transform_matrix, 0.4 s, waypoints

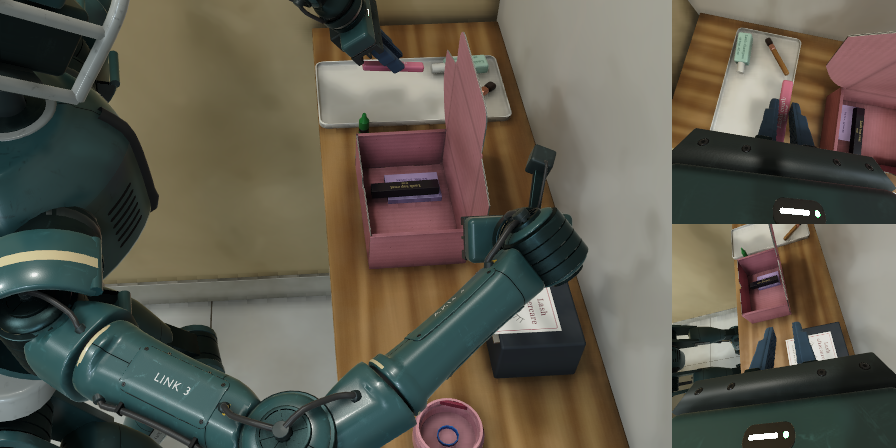R 561 -171 222, 10 71 -70, 99 -14 0, 24. L 553 272 137, 62 2 -79, -12 -99 -12, 16. Base. Camera 239 -797 1007, 13 65 -75, 98 -20 0
right matrix: 0.099 0.990 0.095 0.561 0.694 -0.137 0.707 -0.171 0.713 -0.004 -0.701 0.222; gripper: 0.024
left matrix: 0.778 -0.121 0.617 0.553 -0.167 -0.986 0.018 0.272 0.606 -0.117 -0.787 0.137; gripper: 0.016
base: 0.000 0.000 0.000

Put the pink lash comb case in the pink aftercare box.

right matrix: 0.099 0.991 0.095 0.561 0.694 -0.137 0.707 -0.171 0.713 -0.004 -0.701 0.222
left matrix: 0.851 -0.119 0.511 0.532 -0.122 -0.992 -0.028 0.126 0.510 -0.038 -0.859 0.111; gripper: 0.014
